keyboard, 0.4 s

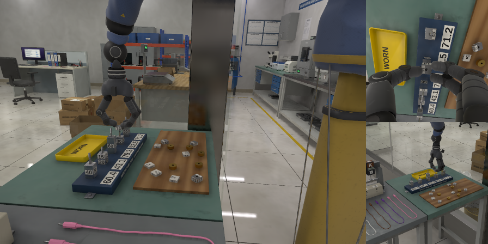R -227 277 791, 0 100 0, 100 0 -2, 16, tips 0 -21 159, 15 18 160, -15 18 161. Base. Camera 373, 1 31 95, 100 -3 0

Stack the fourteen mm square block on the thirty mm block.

> a1 f23 x15
